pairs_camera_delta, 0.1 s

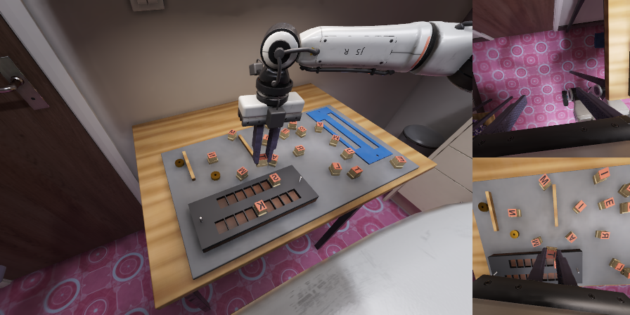R 69 -2 500, -2 72 70, 98 -13 16, 23. L -418 192 256, 0 68 73, 90 -31 29, 128. Base. Head -25 47. Camera 458, 0 -68 -73

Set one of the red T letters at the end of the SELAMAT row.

R: position x=-24 y=+17 z=-16 rotation rx=-0.5 ry=-17.5 rz=-15.8 grip=-23 | L: position x=+0 y=+0 z=+0 | base forward=+0 left=+0 turn_left=+0.0 | head pan=+0.2 tilt=+0.0
